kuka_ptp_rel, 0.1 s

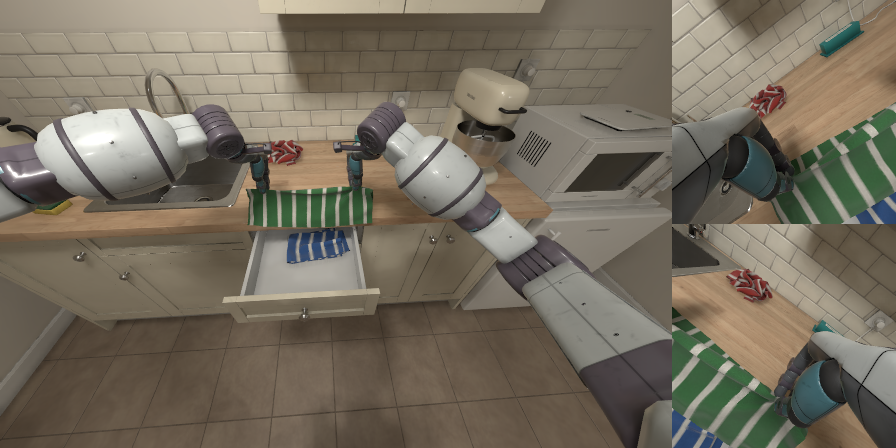R joints 76 32 -44 102 36 -90 41, 802 -122 1023, -1 0 -100, 100 6 -1, 0, tips 22 47 153, 30 65 154, 5 63 153. L joints 109 48 -90 102 56 -65 57, 811 174 1026, 1 0 -100, -100 8 -1, 0, tips 20 -46 154, 29 -62 154, 5 -60 154. Torso joints 482. Base. Head -5 45. Camera 196 -7 1448, 70 -6 -71, -9 -100 0

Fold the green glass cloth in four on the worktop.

R: PTP_REL {A1 0.33, A2 0.10, A3 0.29, A4 0.53, A5 0.36, A6 -0.76, A7 0.07}
L: PTP_REL {A1 0.46, A2 0.21, A3 0.29, A4 0.51, A5 0.45, A6 -0.63, A7 -0.06}
L: GRIP(0.3)
